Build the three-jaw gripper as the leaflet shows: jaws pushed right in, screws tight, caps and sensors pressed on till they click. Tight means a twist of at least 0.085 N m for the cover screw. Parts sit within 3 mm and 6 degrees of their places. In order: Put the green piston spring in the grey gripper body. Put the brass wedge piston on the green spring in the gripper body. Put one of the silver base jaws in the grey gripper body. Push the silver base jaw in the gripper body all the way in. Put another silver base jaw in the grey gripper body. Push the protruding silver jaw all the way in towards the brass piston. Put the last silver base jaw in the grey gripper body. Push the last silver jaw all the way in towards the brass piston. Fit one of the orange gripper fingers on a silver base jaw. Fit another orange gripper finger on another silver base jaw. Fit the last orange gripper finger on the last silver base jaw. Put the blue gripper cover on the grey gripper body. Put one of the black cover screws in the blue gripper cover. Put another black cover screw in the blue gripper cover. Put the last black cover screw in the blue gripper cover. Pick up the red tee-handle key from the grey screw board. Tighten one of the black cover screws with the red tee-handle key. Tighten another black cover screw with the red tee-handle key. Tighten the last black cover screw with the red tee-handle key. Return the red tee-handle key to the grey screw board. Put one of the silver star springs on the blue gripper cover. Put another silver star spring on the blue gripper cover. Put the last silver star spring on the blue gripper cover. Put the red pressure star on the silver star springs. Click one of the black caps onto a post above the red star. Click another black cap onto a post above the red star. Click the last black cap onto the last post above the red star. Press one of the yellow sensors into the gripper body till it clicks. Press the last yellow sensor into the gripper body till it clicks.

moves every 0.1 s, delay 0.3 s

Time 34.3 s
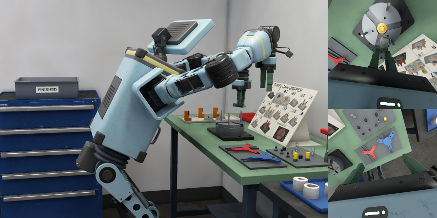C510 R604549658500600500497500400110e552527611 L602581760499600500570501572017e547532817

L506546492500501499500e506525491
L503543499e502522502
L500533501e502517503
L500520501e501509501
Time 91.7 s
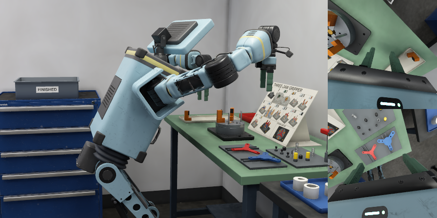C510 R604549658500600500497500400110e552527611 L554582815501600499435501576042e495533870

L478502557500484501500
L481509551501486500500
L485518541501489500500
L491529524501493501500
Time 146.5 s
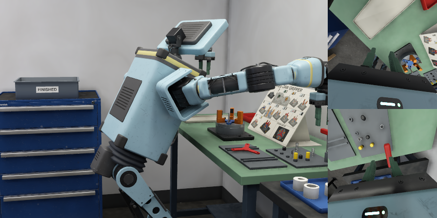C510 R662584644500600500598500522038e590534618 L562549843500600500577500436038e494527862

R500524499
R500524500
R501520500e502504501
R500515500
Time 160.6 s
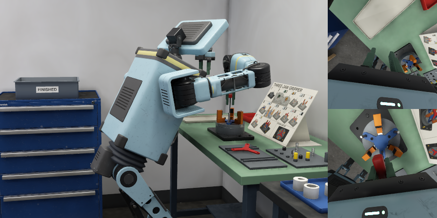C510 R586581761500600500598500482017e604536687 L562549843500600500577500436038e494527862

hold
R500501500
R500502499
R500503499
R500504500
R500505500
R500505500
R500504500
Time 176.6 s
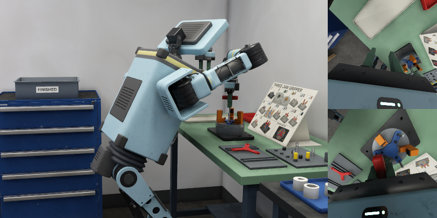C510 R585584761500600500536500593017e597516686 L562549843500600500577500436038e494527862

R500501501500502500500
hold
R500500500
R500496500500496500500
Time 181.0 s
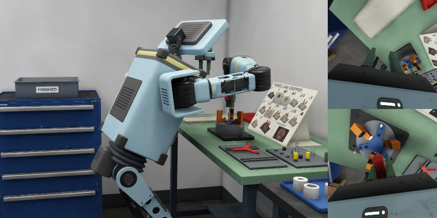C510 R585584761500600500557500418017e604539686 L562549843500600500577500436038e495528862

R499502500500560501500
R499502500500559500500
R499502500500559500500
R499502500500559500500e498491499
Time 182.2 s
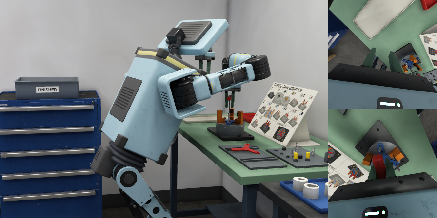C510 R585584761500600500407500537017e602528686 L562549843500600500577500436038e494527862

R501502501501560500500
R501501501501560500500
R501501501500559500500e493485501
R501501501500559500500
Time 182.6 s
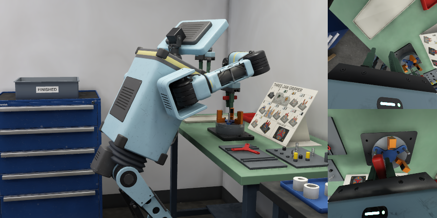C510 R585585761500600500481500598017e600522686 L562549843500600500577500436038e494527862

R500501500500555500500
R500501500501535500500
hold
hold
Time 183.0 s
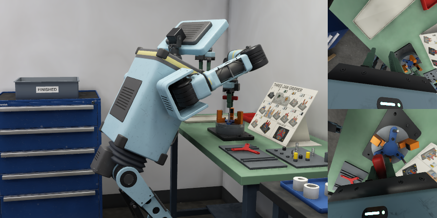C510 R585585761500600499555501584017e597518686 L562549843500600500577500436038e494527862

R500501501500500500500
hold
hold
R500496500501496500500
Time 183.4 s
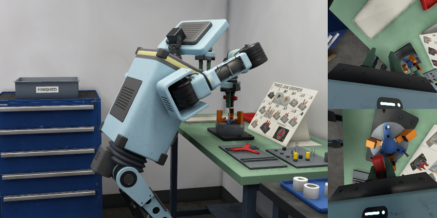C510 R585585761500600500571500570017e596515686 L562549843500600500577500436038e494527862

R500492500501493500500
R500492501500489500500
R500496501500483500500
R500499500500468500500
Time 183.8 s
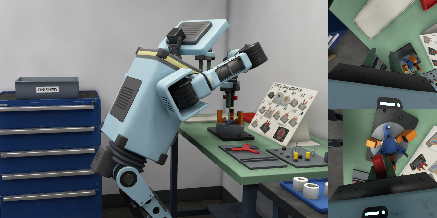C510 R585583761500600500568500574017e596515685 L562549843500600500577500436038e494527862

R500500500499453500500
R499500500499446500500e505511501
R499500500500446500500
R499500500500446500500
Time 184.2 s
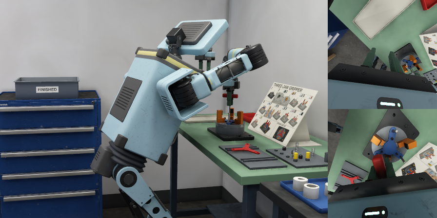C510 R585582761500600500537500593017e597517685 L562549843500600500577500436038e494527862

R499500500500446500500
R500500500500446500500
R500500499500445500500e503508500
R499500499500445500500
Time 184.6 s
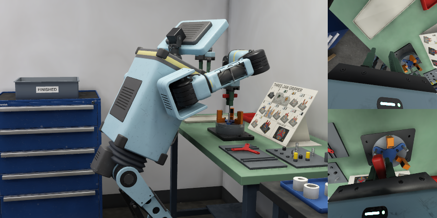C510 R585582761500600500458500591017e600522685 L562549843500600500577500436038e494527862

R499500499500446499500
R500501499500446500500
R501500499500445500500
R500500499500445500500
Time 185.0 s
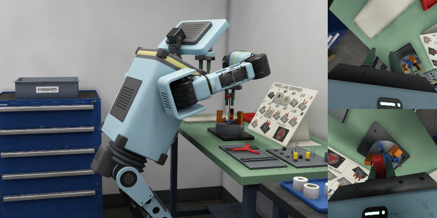C510 R585582761500600500405500531017e601527685 L562549843500600500577500436038e494527862

R500500499499446500500
R500500500499446500500e501506502
R501500500500445500500
R501500500500445500500
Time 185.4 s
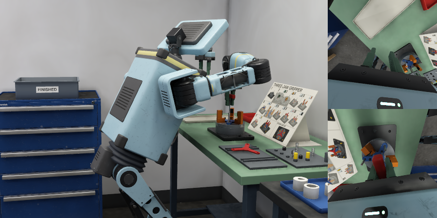C510 R585582761500600500412500452017e603532685 L562549843500600500577500436038e494527862

R501500499500446500500
R500500500500446500500
R500500500500446500500e501505500
R501500500499445500500
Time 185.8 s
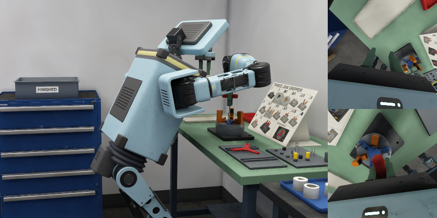C510 R585582761500600500476500403017e604536686 L562549843500600500577500436038e494527862

R501500500499445500500
R500500501500445500500
R501500501500447500500
R500500501500456500500
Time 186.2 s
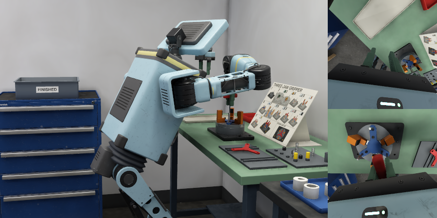C510 R585582761499600499562500422017e604539687 L562549843500600500577500436038e494527862

R500501500500467500500
R500503500500481499500
R500506500
R500507500
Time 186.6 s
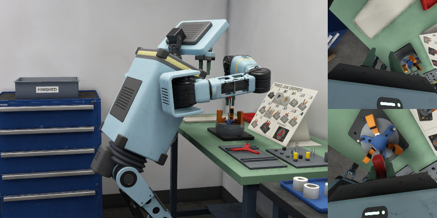C510 R586582761499600500596501472017e604542687 L562549843500600500577500436038e494527862

R500506500500504500500
R500504499500524500500e500496498
R500502499500545500500e500494497
R500502499500555501500
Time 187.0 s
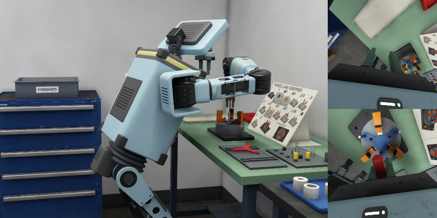C510 R586584761500600500598500482017e605543687 L562549843500600500577500436038e494527862

R500502499500557501500
R499502499500557500500
R499502499500557500500e499492499
R499502500500557500500
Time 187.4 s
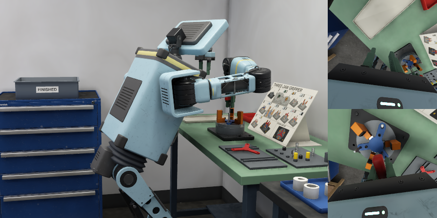C510 R585584761500600500567500426017e605542687 L562549843500600500577500436038e494527862

R499502500500558501500
R499502500500557501500
R499502500500557500500
R499502500500558500500e498490500
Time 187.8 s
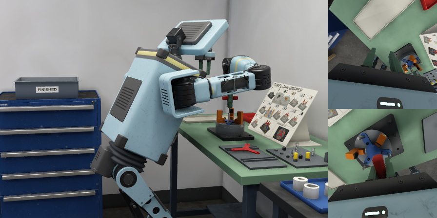C510 R585584761500600500479500402017e604538686 L562549843500600500577500436038e495527862

R499502501500557500500
R499502501501557500500
R499502501501557500500
R500502501501557501500
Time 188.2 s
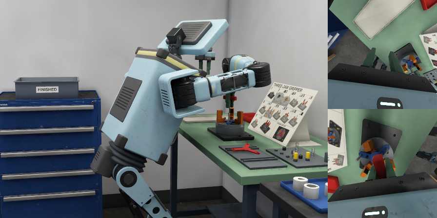C510 R585585761500600500413500451017e603534686 L562549843500600500577500436038e494527862

R500502501500557501500e497490500
R500502501500556500500
R500502501500557500500
R500502501501557500500
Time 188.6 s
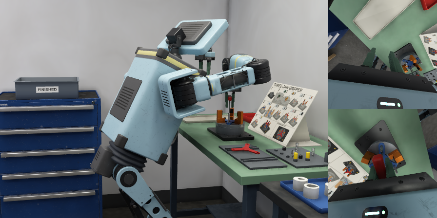C510 R585585761500600500406500533017e602531686 L562549843500600500577500436038e494527862

R500502501501557500500
R501502501501557500500e496488500
R501502501500557500500
R501502501500556500500
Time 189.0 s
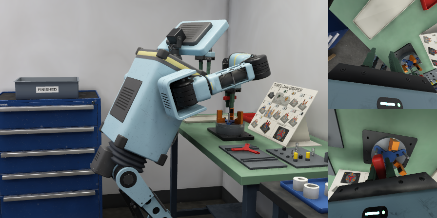C510 R585585761500600500453500588017e601528686 L562549843500600500577500436038e495528862

R501501500501552500500
R501501500501533500500
R500501500500512500500
R500501501500502500500
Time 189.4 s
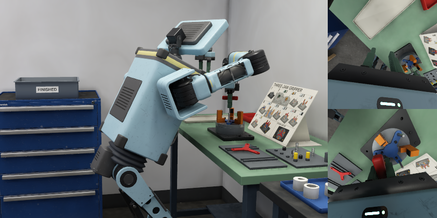C510 R585585761500600500542500591017e599522686 L562549843500600500577500436038e494527862

hold
hold
R500496500500497500500
R500492500500493500500
R500492501500489500500
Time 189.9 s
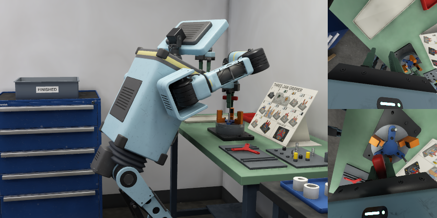C510 R585585761500600499552501585017e599521686 L562549843500600500577500436038e494527862

R500496500500483500500
R500499500500466500500
R499500500500449500500e504509499
R499500500500442500500
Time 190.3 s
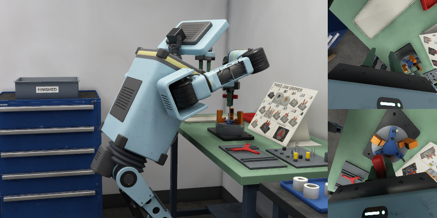C510 R585582761500600499541501591017e599521685 L562549843500600500577500436038e494527862

R499500500500442500500
R499500500500441500500
R500500500500441500500
R500500499500441500500e503510501
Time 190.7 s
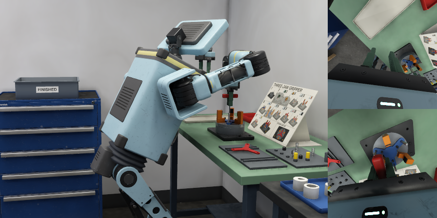C510 R585582761500600500479500598017e600524685 L562549843500600500577500436038e494527862

R500500499500443499500
R499500499500453500500
R500500500500466500500
R500500500500482500500
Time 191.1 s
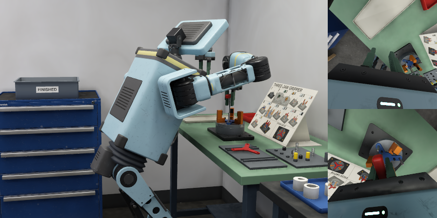C510 R585582761500600500411500546017e602530686 L562549843500600500577500436038e494527862

R500500500500494500500
hold
hold
hold
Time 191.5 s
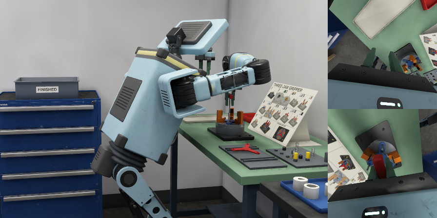C510 R585582761500600500400500494017e603533686 L562549843500600500577500436038e494527862

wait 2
R500501500
R500503499
R500504499
R500504500
R500505500
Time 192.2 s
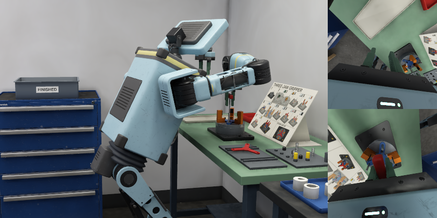C510 R585583761500600500400500495017e603533686 L562549843500600500577500436038e494527862

R500506500
hold
hold
R500502500500517500505
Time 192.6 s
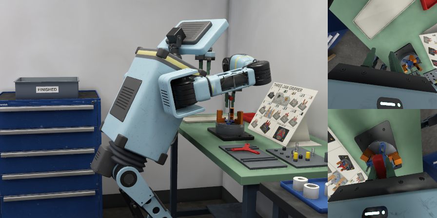C510 R585585761500600500400500495017e603534686 L562549843500600500577500436038e494527862

R500502501500534500500e498493500
R500502501500541500500
R500502500500542500500
R500502500500542501500
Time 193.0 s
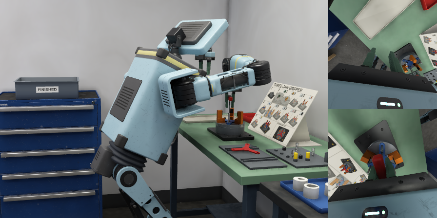C510 R585585761500600500401500511017e603534686 L562549843500600500577500436038e494527862

R500502500500540501500
R500501500500526500500
hold
hold
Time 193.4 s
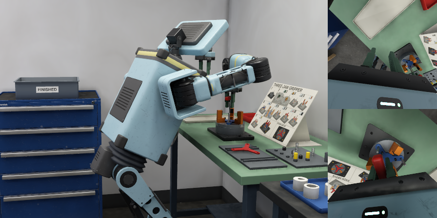C510 R585585761500600500425500566018e602531685 L562549843500600500577500436038e495527862

hold
R500501501500513500500
R500501501500523500500e498494501
R500501500500518500505
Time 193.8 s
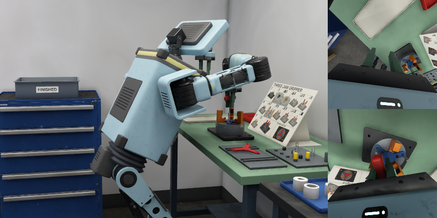C510 R585585761500600500435500576018e602530685 L562549843500600500577500436038e495527862

hold
R499501500500503501505
hold
hold
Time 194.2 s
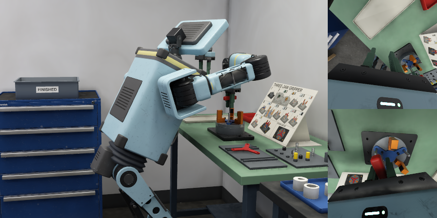C510 R585585761500600500452500588019e602528685 L562549843500600500577500436038e494527862

hold
R500501500499490500500
R500500500499480500500
R500500501500485500500
R500500501501494500505
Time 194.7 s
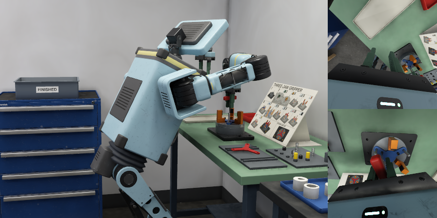C510 R585585761500600500453500588019e602528685 L562549843500600500577500436038e494527862

hold
R500500500500500500500
hold
hold
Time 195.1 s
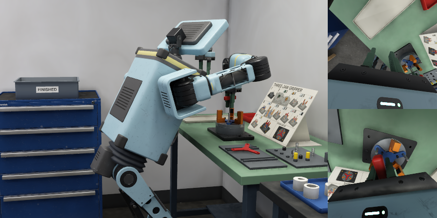C510 R585585761500600500436500577018e602529686 L562549843500600500577500436038e494527862

R500500500500500500490
hold
hold
R500488500
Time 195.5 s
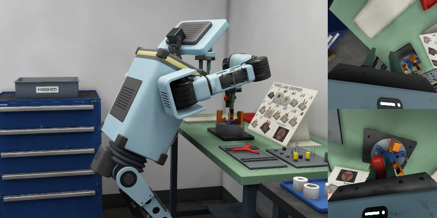C510 R585585761500600500436500577018e602529686 L562549843500600500577500436038e494527862

R500475500500499500500
R499466501500495500500
R498465502500488500500
R499473504500473500500
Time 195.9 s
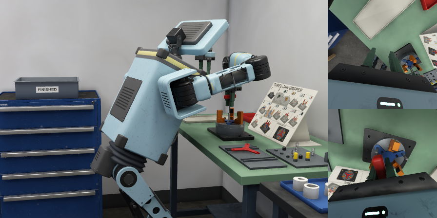C510 R585581761500600500436500577017e602529686 L562549843500600500577500436038e494527862

R499485505500458500500
R499495507500450500500e499504509
R499499507500447500500
R499500507500445499500
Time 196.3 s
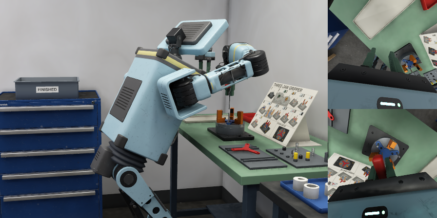C510 R585568763500600500412500547017e600524688 L562549843500600500577500436038e494527862

R498500508500444499500
R498500508500445500500
R499500508500445500500
R499500507500445500500
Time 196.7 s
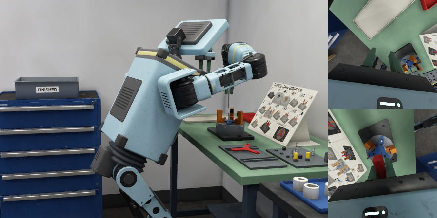C510 R584568765500600500403500478017e600527690 L562549843500600500577500436038e494527862

R498500507500445500500
R498500507499444500500
R499500508500445499500
R498500508500445500500
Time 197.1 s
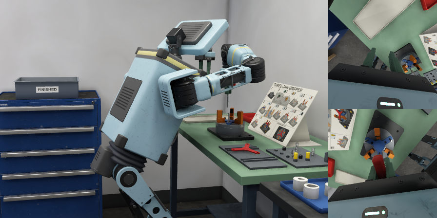C510 R583568769499600500460500409017e600532696 L562549843500600500577500436038e494527862

R498500508500445500500e497501506
R499500507500445500500e496492504
R499501507500446499500e495486502
R499504507500452499500e496491503
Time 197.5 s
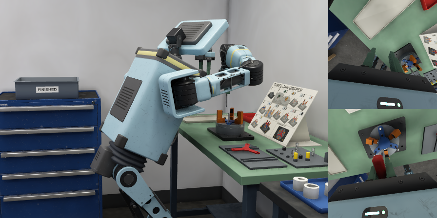C510 R583568773500600500540500408017e598534700 L562549843500600500577500436038e494527862

R499509505500460500500e499502504
R499516503500473500500e502510502
R500525502500485500500e504514501
R500523501500494500500
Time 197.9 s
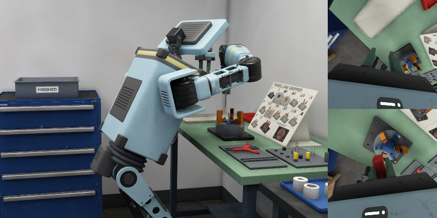C510 R582570775500600500590500457017e597531701 L562549843500600500577500436038e494527862

R500516500500498500500
R500510500
R500504500
R500501500
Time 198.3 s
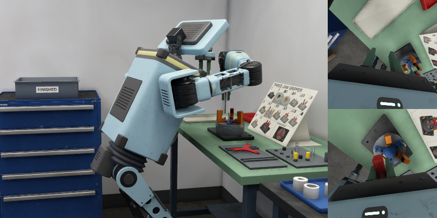C510 R582578776500600500595500470017e598535701 L562549843500600500577500436038e494527862

hold
hold
hold
hold
hold
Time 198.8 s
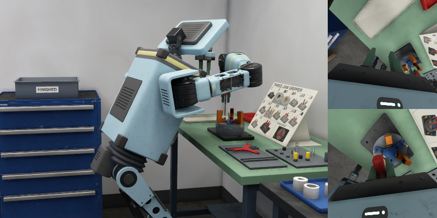C510 R582580776500600500595500470017e599537701 L562549843500600500577500436038e494527862

hold
R500503501
R500505501
R500506501
R500505500
R500506500
R500506500
hold
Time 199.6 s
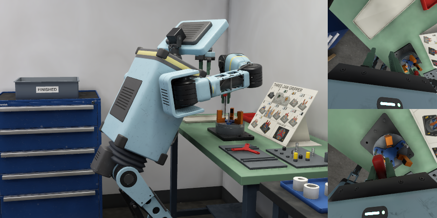C510 R582582776500600500595500470017e599538701 L562549843500600500577500436038e494527862

hold
R500501499500524500500
R500501499500548501500
R500501499500557501500
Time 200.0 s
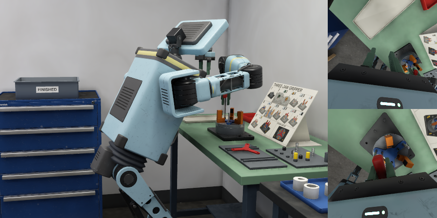C510 R582584776500600500595500470017e599539701 L562549843500600500577500436038e494527862

R499501500499558500500
R499501500499558500500e498491500
R499501500500558500500
R499501500500558500500
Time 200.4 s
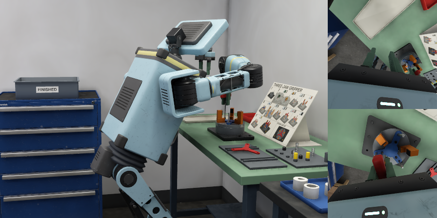C510 R582584776499600500556501417017e599537701 L562549843500600500577500436038e494527862

R499501500500558500500
R499501500500557500500
R499501500500558500500e498491498
R499501501500558500500
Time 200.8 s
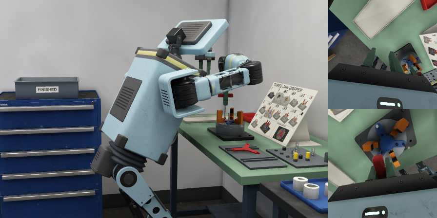C510 R582584776500600500483500402017e598535701 L562549843500600500577500436038e494527862

R499501501500558500500
R499501501500558500500
R500501501501558500500e497489499
R500501501501558500500
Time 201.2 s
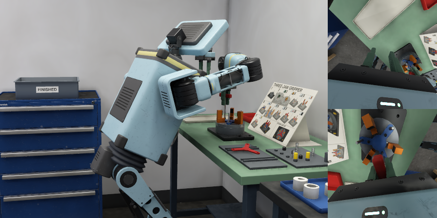C510 R582584776500600499414499449017e597531701 L562549843500600500577500436038e495528862

R500501501501558500500
R500501501500558500500
R500501501500558500500e494487501
R501501501500558500500
